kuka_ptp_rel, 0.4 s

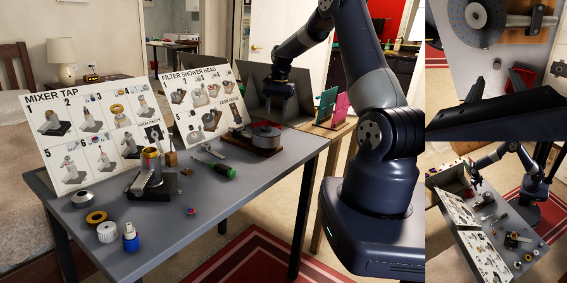R joints 69 46 69 1 64 42, 253 -500 918, 1 0 -100, 93 -36 1, 55. Torso joints 480. Base. Camera 384 623 1271, 10 -91 -40, -99 -11 1

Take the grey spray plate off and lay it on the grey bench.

PTP_REL {A1 -6.37, A2 -9.03, A3 12.00, A4 -0.26, A5 -2.85, A6 -29.05}
